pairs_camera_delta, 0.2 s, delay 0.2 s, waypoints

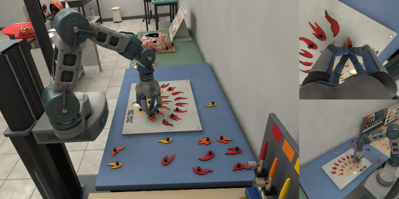R 2 48 1030, 9 84 53, -92 -14 38, 6, tips 0 -12 156, 12 0 157, 0 13 157, -14 0 157. Base. Camera 642, -9 -84 -53

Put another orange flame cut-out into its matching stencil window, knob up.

position x=+2 y=+12 z=+8 rotation rx=+0.1 ry=-0.3 rz=+0.2 grip=-6 thumb thumb_x=+0 thumb_y=+9 thumb_z=-5 index index_x=-16 index_y=+0 index_z=-9 middle middle_x=+0 middle_y=-14 middle_z=-8 ring ring_x=+17 ring_y=+0 ring_z=-9 | base forward=+0 left=+0 turn_left=+0.0
